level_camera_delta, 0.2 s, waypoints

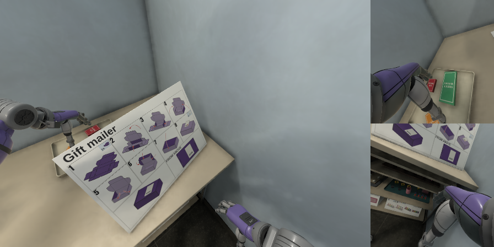R 149 608 95, -13 99 -6, -42 0 91, 96, tips 15 -12 123, 21 105 124, 4 106 126, -13 107 122. L -412 432 370, -3 100 1, -4 0 -100, 96, tips 15 9 124, 21 -102 125, 4 -105 125, -12 -104 121. Base. Camera 1358, 0 72 70, 100 0 0

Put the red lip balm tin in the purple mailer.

R500500500500500500500t500500500i500500500m500500500r500500500 L493510521503517507479t500487500i500511500m500512500r500513500 B500500500
